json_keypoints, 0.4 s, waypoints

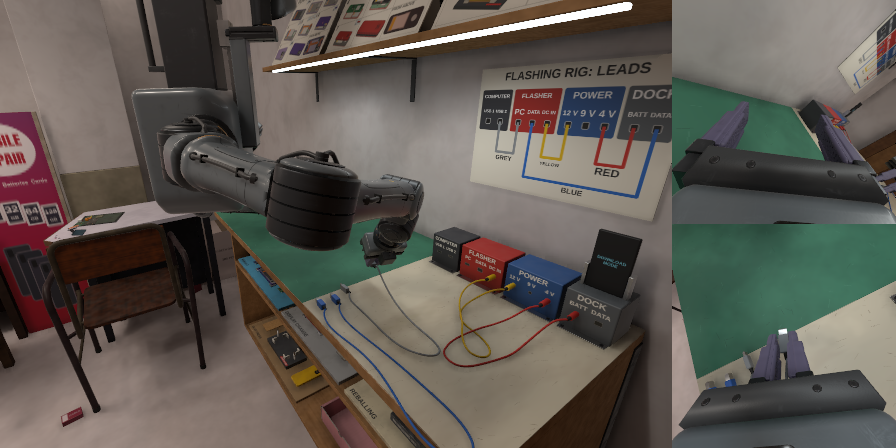R 400 -105 77, -12 66 -74, 98 18 -1, 15. L 410 258 104, 98 -19 -7, -13 -87 47, 94. Base. Camera 255 -880 478, 6 93 -36, 100 -8 -3
{"right": {"points": [415.1, -183.9, 166.0, 383.1, -108.0, 77.0, 417.3, -101.8, 76.8]}, "left": {"points": [292.9, 280.5, 112.9, 403.0, 208.5, 131.3, 417.9, 307.8, 77.3]}, "base": [0.0, 0.0, 0.000]}

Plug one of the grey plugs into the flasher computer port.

{"right": {"points": [457.6, -187.8, 172.6, 469.1, -106.2, 84.3, 495.6, -114.9, 84.1]}, "left": {"points": [293.0, 280.4, 112.9, 403.2, 208.5, 131.3, 418.0, 307.8, 77.2]}, "base": [0.1, 0.0, 0.000]}
